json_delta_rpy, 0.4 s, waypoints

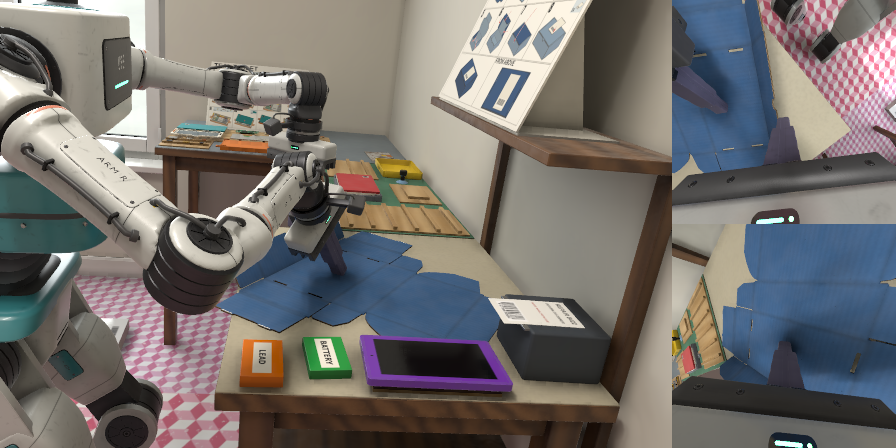R 517 13 16, 40 45 -80, -50 -62 -61, 0. L 444 128 66, -1 2 -100, -77 64 2, 0. Base. Camera 322 -928 424, 18 93 -32, 98 -16 9

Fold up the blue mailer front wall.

{"right": {"position": {"x": -3.3, "y": 1.7, "z": -15.3}, "rotation": {"roll": -0.5, "pitch": 1.5, "yaw": 0.4}}, "left": {"position": {"x": 43.2, "y": -36.2, "z": -11.6}, "rotation": {"roll": -1.1, "pitch": -0.9, "yaw": 0.4}}, "base": {"forward": -0.4, "left": -0.1, "turn_left": 0.0}}
